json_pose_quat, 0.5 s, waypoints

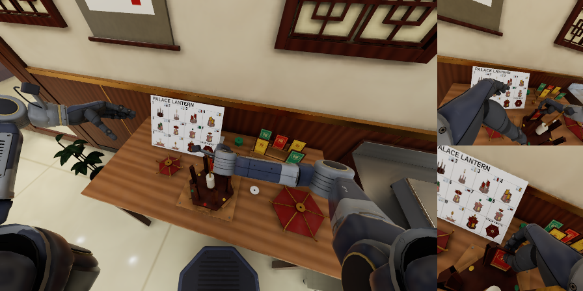R 509 21 157, 13 27 -95, 96 -29 5, 1, tips 15 38 124, 23 53 125, 6 54 125, -10 43 56, -22 42 51. L 489 324 389, -11 -78 -62, -99 14 0, 96, tips 15 12 123, 21 -106 124, 4 -106 125, -13 -107 122, -28 -104 102. Base. Camera 110 2 739, 64 0 -77, 1 -100 0
{"right": {"position": [0.509, 0.021, 0.157], "rotation": [0.069, -0.792, -0.591, -0.136], "gripper": 0.001, "thumb": [0.015, 0.038, 0.124], "index": [0.023, 0.053, 0.125], "middle": [0.006, 0.054, 0.125], "ring": [-0.010, 0.043, 0.056], "little": [-0.022, 0.042, 0.051]}, "left": {"position": [0.489, 0.324, 0.389], "rotation": [0.330, 0.590, -0.679, 0.288], "gripper": 0.096, "thumb": [0.015, 0.012, 0.123], "index": [0.021, -0.106, 0.124], "middle": [0.004, -0.106, 0.125], "ring": [-0.013, -0.107, 0.122], "little": [-0.028, -0.104, 0.102]}, "base": [0.000, 0.000, 0.000]}

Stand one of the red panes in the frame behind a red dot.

{"right": {"rotation": [0.069, -0.792, -0.591, -0.135], "gripper": 0.016, "thumb": [0.015, 0.030, 0.124], "index": [0.024, 0.062, 0.125], "middle": [0.006, 0.063, 0.125], "ring": [-0.010, 0.043, 0.059], "little": [-0.022, 0.042, 0.053]}, "left": {"position": [0.490, 0.323, 0.389], "rotation": [0.332, 0.591, -0.677, 0.285]}, "base": [-0.001, 0.000, 0.000]}
